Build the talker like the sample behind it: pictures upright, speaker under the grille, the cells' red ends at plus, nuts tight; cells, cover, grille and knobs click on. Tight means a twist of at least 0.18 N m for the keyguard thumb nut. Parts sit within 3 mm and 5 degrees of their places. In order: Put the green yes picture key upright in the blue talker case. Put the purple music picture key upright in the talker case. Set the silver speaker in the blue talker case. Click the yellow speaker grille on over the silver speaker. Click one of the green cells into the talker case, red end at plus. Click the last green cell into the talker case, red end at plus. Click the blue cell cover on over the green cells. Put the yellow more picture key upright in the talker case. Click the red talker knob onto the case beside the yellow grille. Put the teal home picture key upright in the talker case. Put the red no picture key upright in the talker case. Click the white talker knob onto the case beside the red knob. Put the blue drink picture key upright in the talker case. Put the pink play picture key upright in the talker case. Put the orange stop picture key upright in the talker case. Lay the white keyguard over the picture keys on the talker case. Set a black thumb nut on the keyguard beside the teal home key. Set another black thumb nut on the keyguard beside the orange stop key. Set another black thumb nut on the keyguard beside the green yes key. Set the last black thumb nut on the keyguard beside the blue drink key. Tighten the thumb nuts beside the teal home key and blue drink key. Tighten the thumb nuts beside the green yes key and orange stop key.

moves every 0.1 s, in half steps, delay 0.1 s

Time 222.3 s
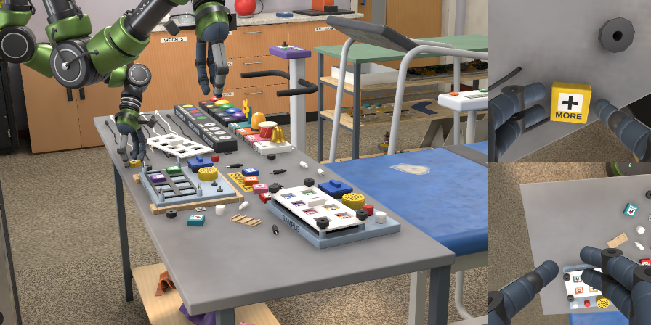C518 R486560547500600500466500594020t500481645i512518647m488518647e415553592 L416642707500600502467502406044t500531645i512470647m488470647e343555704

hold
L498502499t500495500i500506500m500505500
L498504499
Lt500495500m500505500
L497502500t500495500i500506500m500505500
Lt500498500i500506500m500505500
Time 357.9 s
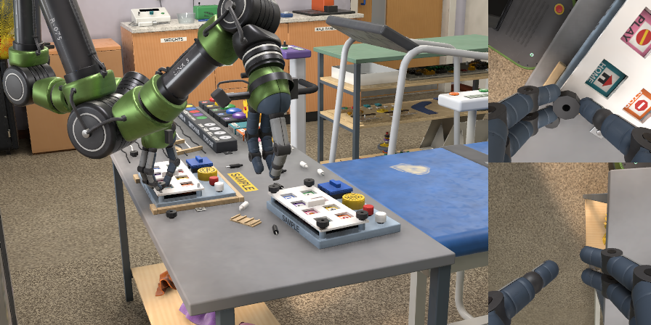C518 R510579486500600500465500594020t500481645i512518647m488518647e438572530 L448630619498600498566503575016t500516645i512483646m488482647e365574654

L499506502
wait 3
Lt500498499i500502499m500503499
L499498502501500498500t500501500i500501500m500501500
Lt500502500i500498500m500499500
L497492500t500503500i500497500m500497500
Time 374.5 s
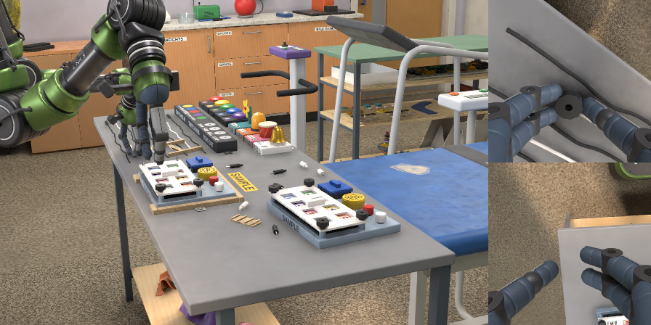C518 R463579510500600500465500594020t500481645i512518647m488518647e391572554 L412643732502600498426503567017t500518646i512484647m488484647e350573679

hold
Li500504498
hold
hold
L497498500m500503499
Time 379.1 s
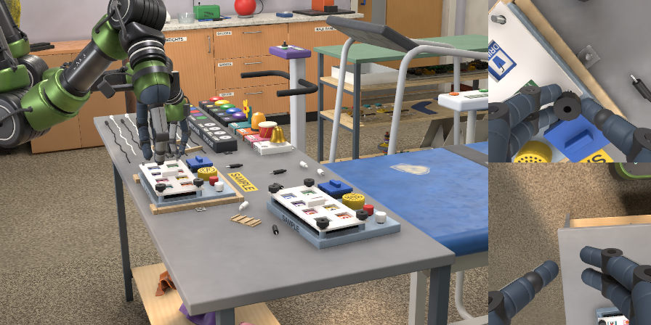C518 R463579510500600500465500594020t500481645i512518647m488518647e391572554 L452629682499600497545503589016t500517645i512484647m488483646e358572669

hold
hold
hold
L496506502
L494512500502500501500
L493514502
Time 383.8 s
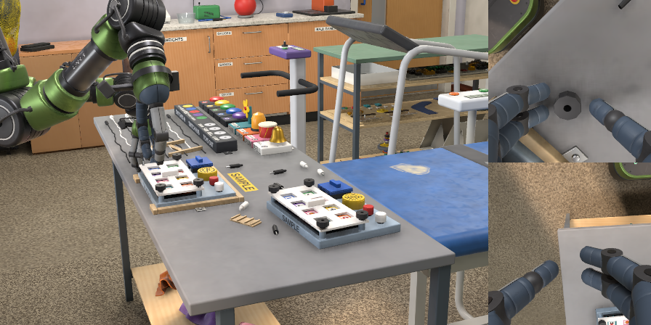C518 R463579510500600500465500594020t500481645i512518647m488518647e391572554 L428643695499600497545503589034t500526645i512475647m488475647e336576670

Lt500495500i500506500m500505500
L497500500t500495500i500506500m500505500
Lt500495500i500506500m500505500
Lt500495500i500506500m500505500
Lt500498500i500506500m500506500
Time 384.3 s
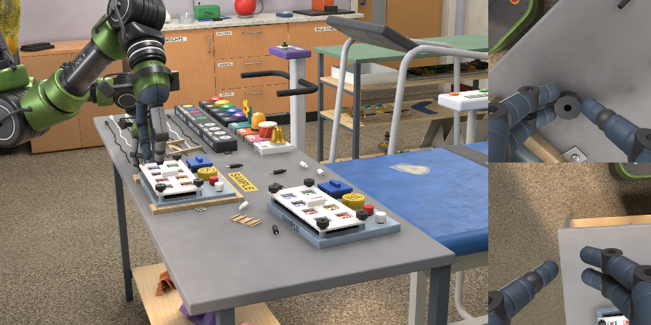C518 R463579510500600500465500594020t500481645i512518647m488518647e391572554 L428643695499600497545503589020t500519646i512483647m488481647e336576670

Lt500498499i500502499m500502499
Lt500495498i500503498m500504498
Lt500492497i500504498m500504498
hold
Li500505498m500505498
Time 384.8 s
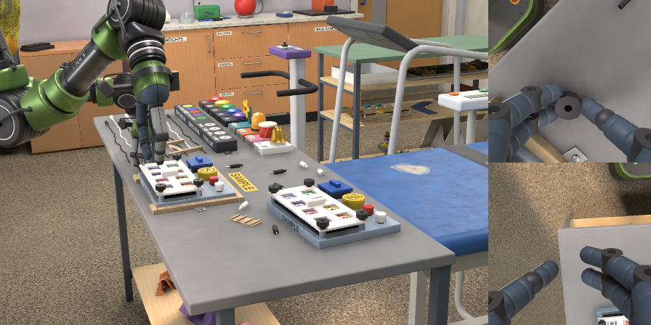C518 R463579510500600500465500594020t500481645i512518647m488518647e391572554 L428643695499600497545503589017t500518645i512485647m488483647e336576670

hold
hold
L499494502
L500486500
L498464499
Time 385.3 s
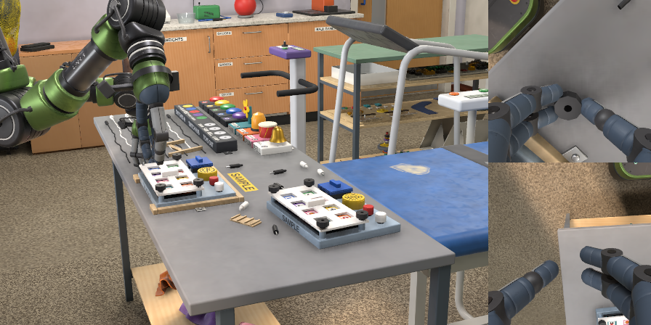C518 R463579510500600500465500594020t500481645i512518647m488518647e391572554 L428642695499600497545503589017t500518645i512485646m488483646e336576670

L498442490
L500422460
L503416426
L504428403
L504450400
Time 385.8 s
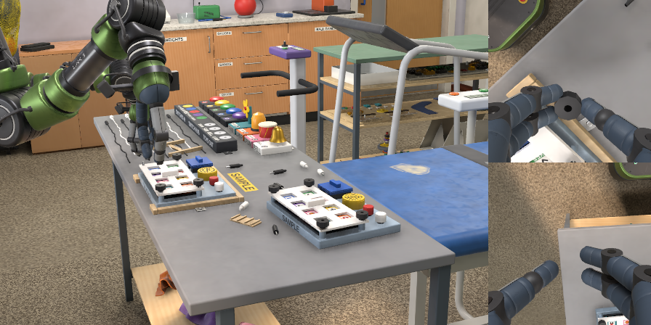C518 R463579510500600500465500594020t500481645i512518647m488518647e391572554 L429628687499600497545503589017t500518645i512485646m488483646e335576669

L505480425
L502502454
L500510482
hold
hold
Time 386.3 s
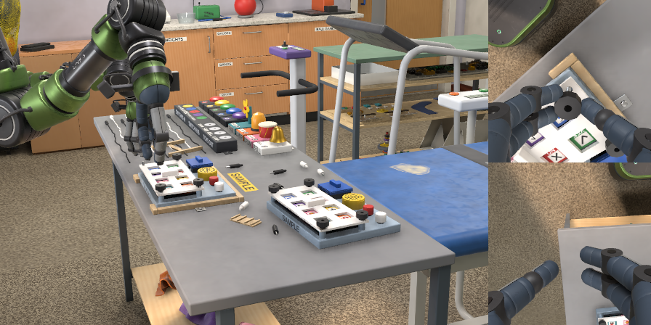C518 R463579510500600500465500594020t500481645i512518647m488518647e391572554 L429625674499600498545503589017t500518645i512485646m488483646e336576669

hold
L497504500
L497510500
L497514500
L496516502
L497514503
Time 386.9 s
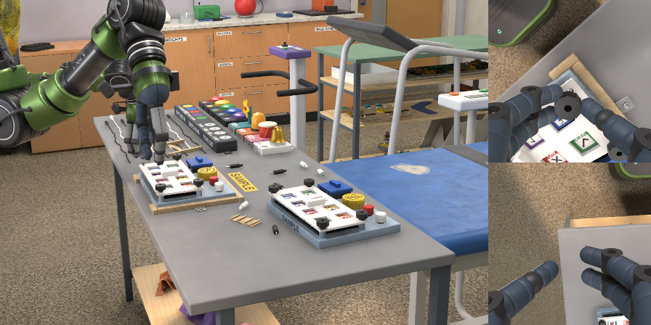C518 R463579510500600500465500594020t500481645i512518647m488518647e391572554 L429627674499600497545503589017t500518645i512485646m488483646e336576669

L499514502
L499514502
L497512500
L497508500
L497506500
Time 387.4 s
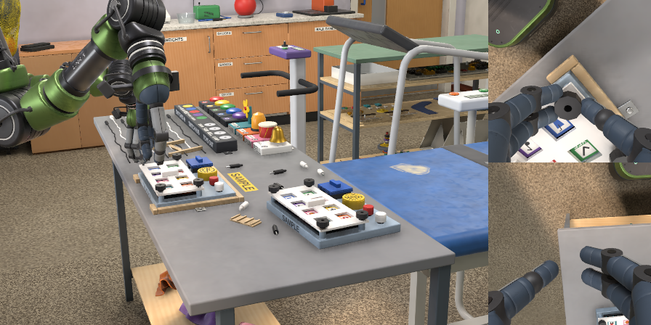C518 R463579510500600500465500594020t500481645i512518647m488518647e391572554 L429630674499600497545503589017t500518645i512485646m488483646e336576669

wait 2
L499500502t500495499i500503499m500504499
L499498502t500498500i500501500m500501500
Lt500501500i500499500m500499500
L499496502t500502500i500498500m500498500
L499494502t500504500i500497500m500497500
L497490500t500504500i500496500m500496500
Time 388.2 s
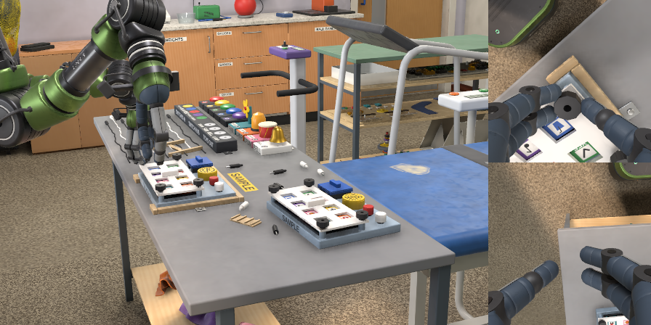C518 R463579510500600500465500594020t500481645i512518647m488518647e391572554 L429631674499600497545503589020t500519645i512484647m488481647e336576669

Lt500506500i500492500m500494500
Lm500496500
hold
L499498502i500498500
hold
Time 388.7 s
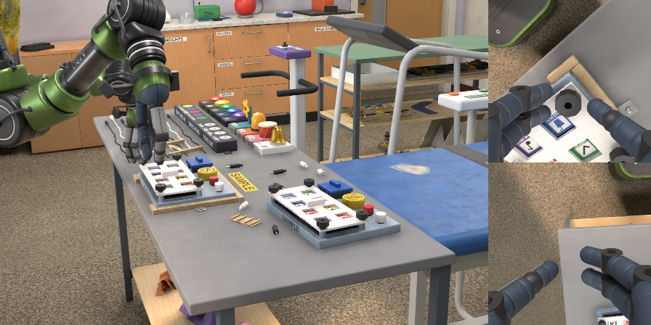C518 R463579510500600500465500594020t500481645i512518647m488518647e391572554 L429630674499600497545503589033t500526645i512475647m488475647e336576669

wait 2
R497494500 L497496500
R497484500e500484500 L497484500e503486500
R497466500e500468500 L497468500e503468500
R499450502e503452500 L497450500e503454500
R497436503e507448498 L497438500e503450500
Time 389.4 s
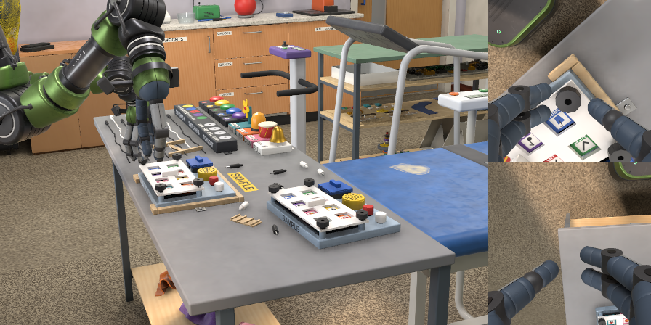C518 R463578510500600500465500594020t500481645i512518647m488518647e391570554 L429628674499600497545503589034t500526645i512475647m488475647e336574669

R496438502e506448500 L497440500e503450500
R496442502e504448498 L499444502e503450500
R497450500e500450500 L499450502e503450500
R499450502e500450500 L499450502e503450500
R499450502e500450500 L497450500e500450500
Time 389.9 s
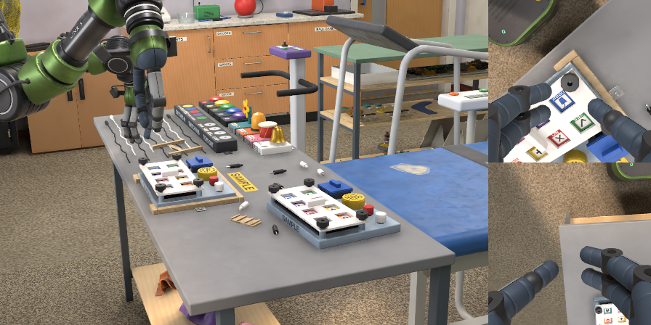C518 R463564510500600500465500594020t500481645i512518647m488518647e392558554 L429614674499600497545503589034t500526645i512475647m488475647e336562669

R497448500e500450500 L496450502e500450500
R497454500e497450500 L496456502e500450500
R497468500e493458502 L497470503e503456500
hold
hold
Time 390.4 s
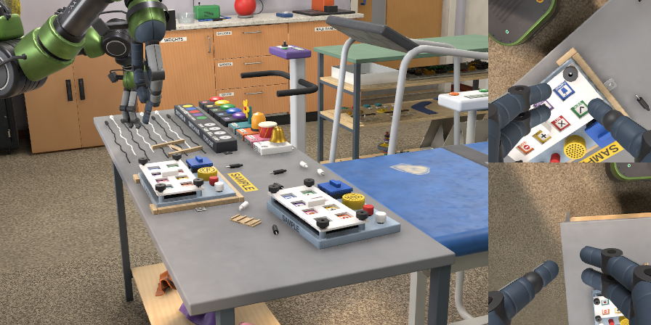C518 R463554510500600500465500594020t500481645i512518647m488518647e391548554 L429605674499600497545503589034t500526645i512475647m488475647e336551669

L497498500
hold
hold
R496496502
R494502510500496500500t500494500i500505500m500505500 L497500500500492500500
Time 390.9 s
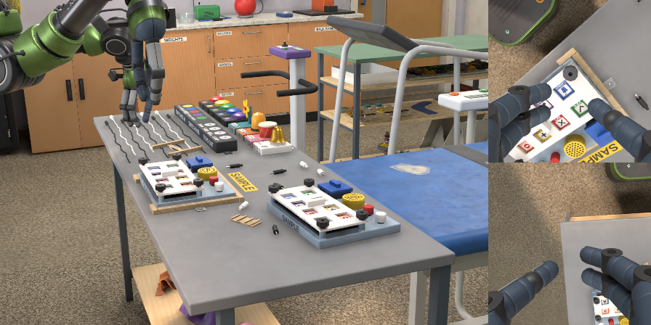C518 R463554510500600500465500594020t500481645i512518647m488518647e391547554 L429604674499600497545503589034t500526645i512475647m488475647e336550669

R491516532500490500500 L499504502503474500500
R487536560500480500500 L499508502503450500500
R482556591502470501500 L499514502501424498500
R478572614502458501500i500501500m500501500 L497516500498406493500
R476580625503450500500 L493518502494396489500
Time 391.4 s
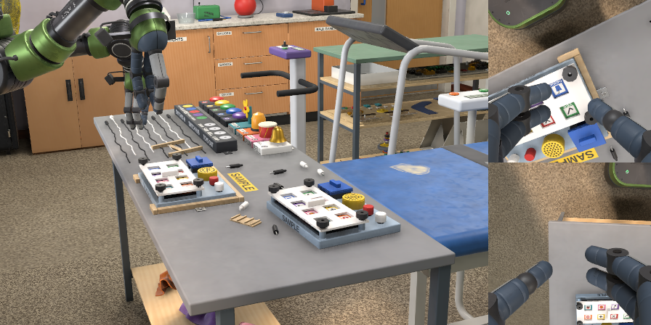C518 R462559518500600500456500590030t500475645i512523647m488523647e384548558 L429606674500600498521502598034t500526645i512475647m488475647e340550668

R475582629504446501500 L493518502490396484500
R474582631504442501500 L499516502487396478500
R474582631503440503500 L507516501484396476500
R475584629503438503500 L513516501481398473500
R475584629503436503500 L514516502478398473500
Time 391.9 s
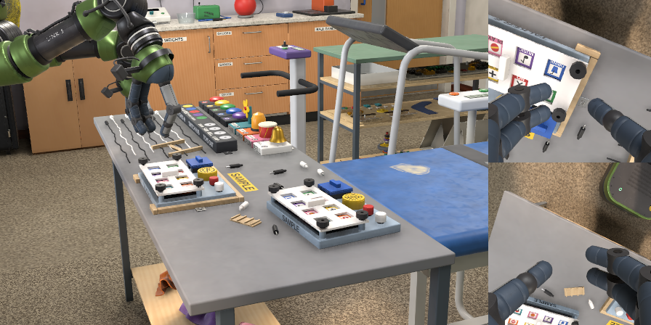C518 R457579550497600501421497561031t500475645i512523647m488523647e364550564 L430610674518598495439515578034t500526645i512475647m488475647e344549668

R477584628503436503500 L513514501477398475500
R475584629503436503500 L509512502476396479500
R477586631503436503500 L503510500475396486500
R477586631503436503500 L497510500474396493500
R477586631503438503500 L490510499475396502500
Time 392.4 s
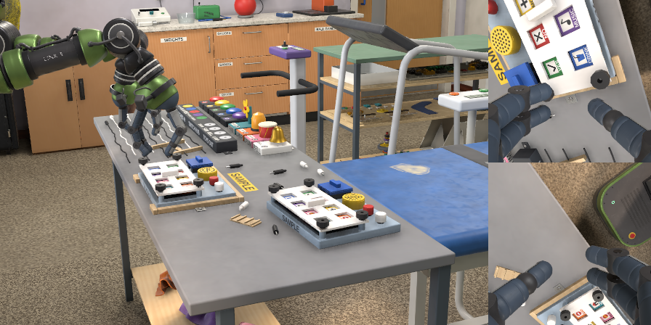C518 R454597576495600500402495521031t500475645i512523647m488523647e356550562 L433613674536593499408535517034t500526645i512475647m488475647e343550669

R477584631503440503500 L487510499475396507500
R478582629503444503500 L483510498477396512500
R480578623502450501500 L483510498478396513500
R481570611502458501500 L486510498478394513500
R484558592502466501500 L489510498480394514500
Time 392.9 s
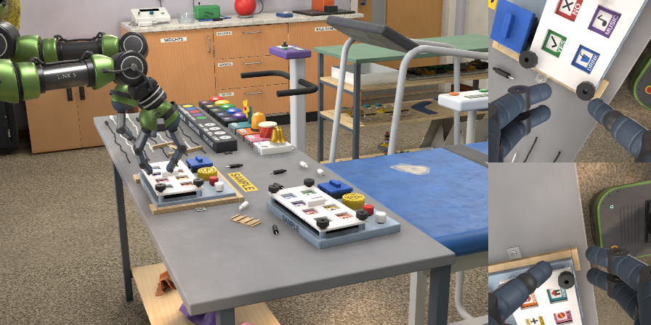C518 R450617607492600497404492473031t500475645i512523647m488523647e361550561 L430616674526596509429525434034t500526645i512475647m488475647e343550670

R488542569502476501500 L491510498480394514500
R492526546502484501500 L495510496483394514500
R496514523 L500510497485394511500
L501510498486394509500
L503512500489394509500
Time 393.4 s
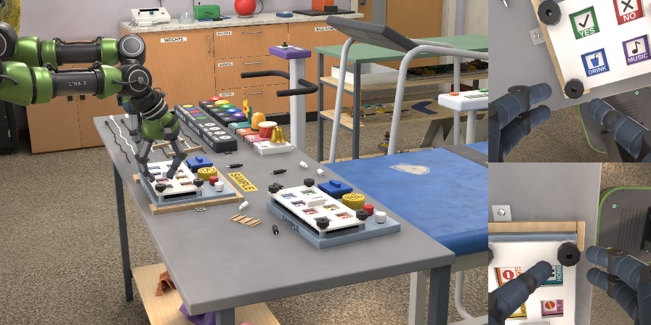C518 R448625619492600496409491459031t500475645i512523647m488523647e367550565 L429619674507599510500510400034t500526645i512475647m488475647e341550671

R498498499 L504512501491394508500
L504512501492392506500
L502514501493392505500
L500514500496394505500
L500514500500400503500
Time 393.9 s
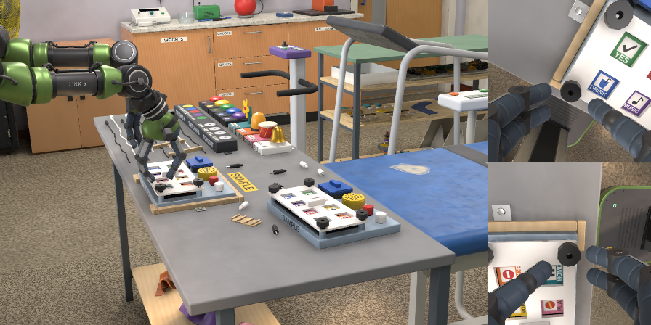C518 R448625619492600496409491459031t500475645i512523647m488523647e367550565 L430622674495600503573506432034t500526645i512475647m488475647e336550670

L501512498502414501500
L503510497504430501500
L500508497504448501500
L498508499504466501500
L497504500502482501500
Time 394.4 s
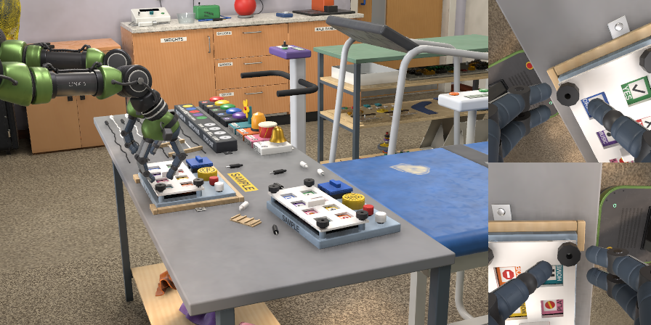C518 R448625619492600496409491459031t500475645i512523647m488523647e367550565 L430625674492600501598508482034t500526645i512475647m488475647e333550669

hold
hold
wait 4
L498498496
hold
hold
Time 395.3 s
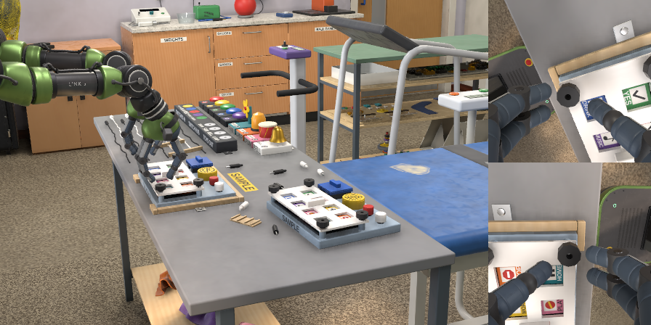C518 R448625619492600496409491459031t500475645i512523647m488523647e367550565 L430625674491600501599509487034t500526645i512475647m488475647e333550669

hold
R498504499 L497506500i500501500m500501500
R500512497500502500500 L497512500t500496499i500503499m500503499
R501518496 L498518499t500499500i500501500m500501500
R501522496 L498520499i500501500
R501520498 L498520499
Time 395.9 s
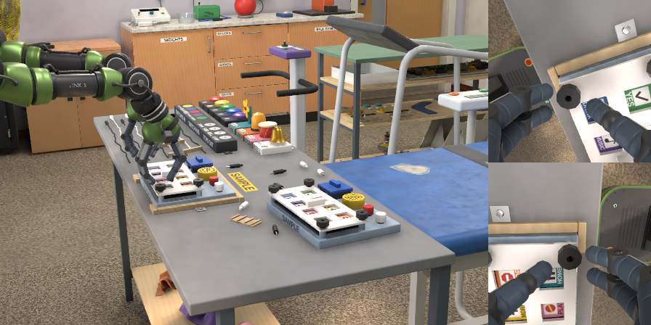C518 R448627619492600496409491460031t500475645i512523647m488523647e368550565 L430627674491600501599509487030t500524645i512477646m488477646e333550669

R500518500 L498520499
R500514500 L498514499
R498510499 L498510499
R498506499
hold
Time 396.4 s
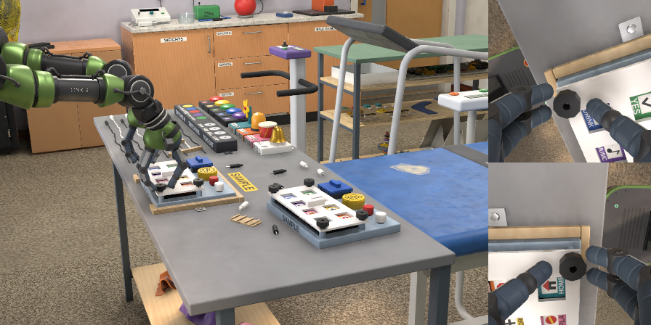C518 R449631618492600496409491460031t500475645i512523647m488523647e369550566 L430631673491600501599509487031t500525645i512477647m488476647e334550669

hold
hold
R497498500500502500500t500504500i500495500m500495500 L497500500501502498500t500495500i500505500m500505500
R497498500500504500500 L497500500501504498500
R497500500500506500500t500504500i500495500m500495500 L497500500500506500500t500495500i500505500m500505500
R498500499500510500500t500504500i500495500m500495500 L497498500500510500500t500495500i500505500m500505500
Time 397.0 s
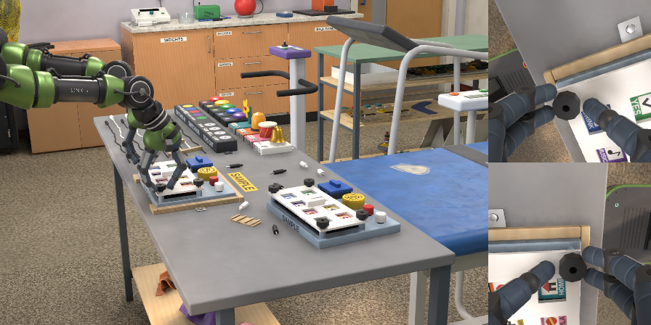C518 R448631618492600496408491461025t500478645i512520647m488520647e369550566 L430631674491600502599509486025t500521645i512480647m488479647e334550669

R500500497500520500500t500504501i500495500m500495500 L498498499500518500500t500495500i500505500m500505500
R501498498501532498500t500504501i500495500m500499500 L498498499500532500500t500495500i500505500m500505500
R500498497500556500500t500505500i500500499m500500499 L498500499500556500500t500497499i500503499m500503499
R498500499500580500500t500505498i500495498m500493498 L497500497500580500500t500491496i500507497m500507497
R498500499500604500500t500510495i500491497m500487496 L497500497500602500500t500484493i500512495m500512495
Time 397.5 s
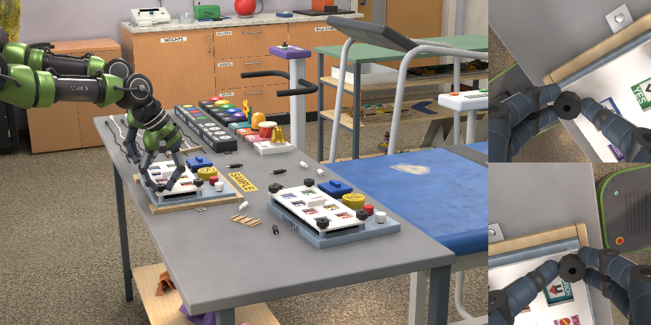C518 R448631618491600499401491486017t500483646i512516647m488519647e369550566 L430631674492600504592509462017t500518646i512484647m488483647e335550669

R498500496498618499500t500511494i500489496 L497500497500618500500t500483492i500512495m500512495
R498498496498628499500 L496498499499628502500i500513495m500513495
R497498497498630499500t500512495i500490496m500488496 L494498498497632500500
R497498497498632499500t500514494i500489496m500487495 L496498499499632502500
R497498497500632500500t500515494i500488496m500486495 L494498500500632500500
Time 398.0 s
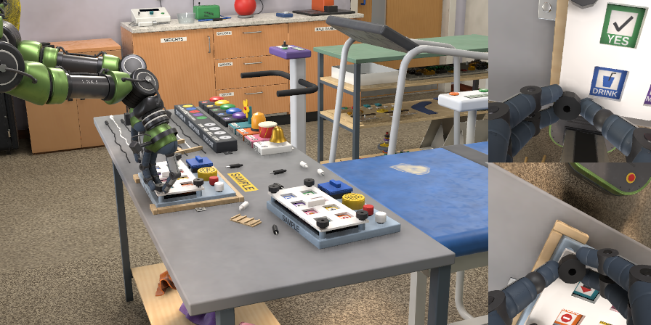C518 R448632618494600507428491569014t500483644i512515646m488516647e375550571 L429631673498600509526509404014t500516645i512485646m488485646e343550671

R497498497499632502500 L494498500500632500500
R496498499499632502500 L494498500499632502500
R496498499499632502500 L495498503500632503500
R496498499499632502500 L495498503502630501500
R497498500502632501500 L495498503502630501500
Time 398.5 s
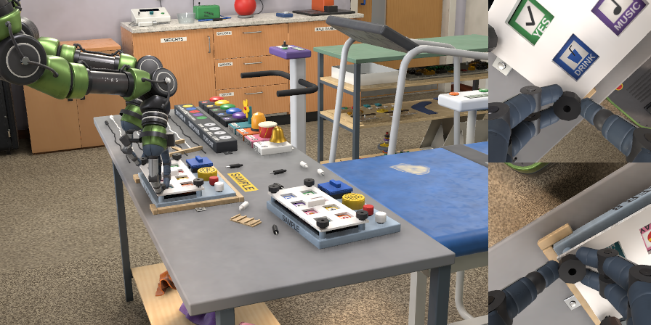C518 R448632617503600509520491598014t500484644i512515646m488516646e384547578 L429631673507600506432509427014t500516645i512485646m488485646e354547672

R496498502502632501500 L496498505502630501500
R496498502502632501500 L496498505502632501500
R496498502500632503500 L499498504502630501500
R497498503502632501500 L499498504502630501500
R497498503502632501500 L499498504503630500500
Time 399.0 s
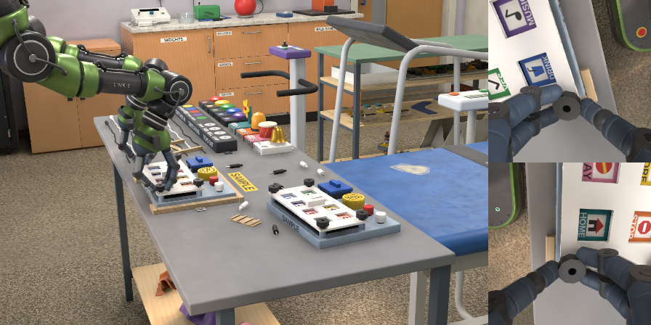C518 R447632618509600502593491536014t500484644i512514646m488515646e389546579 L428632674509600498402509517014t500516644i512485646m488485646e359546670

R497498503503632500500 L500498506503632500500
R500498503504632501500 L502498504503632500500
R500498503504632501500 L502498504502632501500
R500498503503634500500 L503498503500632500500
R500498503503634500500 L502498501500632500500
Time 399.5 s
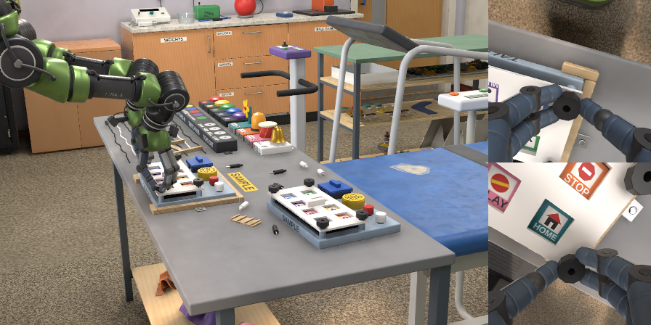C518 R447632618508600495586490450014t500483645i512514646m488515646e385548574 L429632674504600492453509588014t500516644i512485646m488485646e352548668

R502498501503634500500 L503498500501630498500
R502498501503632500500 L503498500501630498500
R502498501501632498500 L501498498501630498500
R503498500503632497500 L501498498500632497500
R503498500503630497500 L500498497500628497500
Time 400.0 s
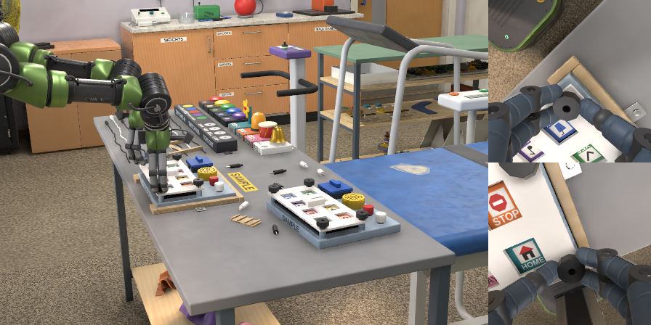C518 R448632619498599489493489401014t500483645i512514646m488515646e375550569 L429632674494600493557509581014t500516644i512485646m488485646e341550668

R501498498503616497500 L500498497500614497500
R502498501503594497500 L501498498501594498500
R502498501503560497500 L501498498501558498500
Rt500512495i500491496m500489496 L500498500501528498500
Rt500510497i500493497m500491497
